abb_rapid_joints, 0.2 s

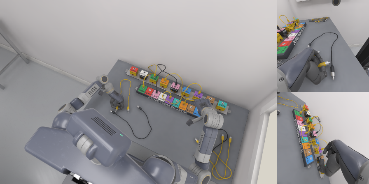R joints 55 49 -43 103 53 -90 -31, 523 -287 225, 23 -14 -96, 76 64 9, 10, tips 17 29 106, 17 65 108, 6 43 75, -10 40 66, -22 39 60. L joints 59 47 -77 70 90 -94 -58, 389 209 16, -48 -12 -87, -25 97 0, 2, tips 17 -34 106, 18 -57 108, 7 -45 63, -10 -43 56, -22 -42 50. Torso joints 641. Base. Camera -14 -200 1236, 42 24 -87, 45 -89 -3
T_ROB_R: MoveAbsJ [55.1,48.8,-42.8,103.2,53.5,-89.6,-30.6], vmax, fine, tool0;
T_ROB_R: g_MoveTo 10.1;
T_ROB_R: Set_thumb [17.4,29.2,106.3];
T_ROB_R: Set_index [17.4,65.2,107.8];
T_ROB_R: Set_middle [6.3,43.4,74.5];
T_ROB_R: Set_ring [-10.0,40.4,66.1];
T_ROB_R: Set_little [-21.6,38.9,59.8];
T_ROB_L: MoveAbsJ [58.5,46.7,-77.2,69.6,90.5,-94.3,-57.7], vmax, fine, tool0;
T_ROB_L: g_MoveTo 2.1;
T_ROB_L: Set_thumb [17.1,-34.2,105.9];
T_ROB_L: Set_index [18.5,-57.4,107.7];
T_ROB_L: Set_middle [6.6,-45.1,62.6];
T_ROB_L: Set_ring [-9.7,-43.0,55.8];
T_ROB_L: Set_little [-21.9,-41.7,50.5];
Set_torso [640.7];
Set_base [0.0,0.0,0.0];

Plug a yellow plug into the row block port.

T_ROB_R: MoveAbsJ [55.1,48.8,-42.8,103.3,53.5,-89.6,-30.6], vmax, fine, tool0;
T_ROB_R: g_MoveTo 9.8;
T_ROB_R: Set_thumb [17.3,29.1,106.8];
T_ROB_R: Set_index [17.2,65.3,107.9];
T_ROB_R: Set_middle [6.3,43.4,74.7];
T_ROB_R: Set_ring [-10.0,40.6,65.9];
T_ROB_R: Set_little [-21.4,38.9,59.8];
T_ROB_L: MoveAbsJ [59.4,47.9,-75.2,73.6,91.2,-95.0,-54.1], vmax, fine, tool0;
T_ROB_L: g_MoveTo 0.0;
T_ROB_L: Set_thumb [19.9,-53.1,94.9];
T_ROB_L: Set_index [22.3,-39.9,95.8];
T_ROB_L: Set_middle [6.6,-45.2,62.5];
T_ROB_L: Set_ring [-9.8,-43.1,55.7];
T_ROB_L: Set_little [-21.6,-41.7,50.4];
Set_base [-0.2,0.0,0.0];
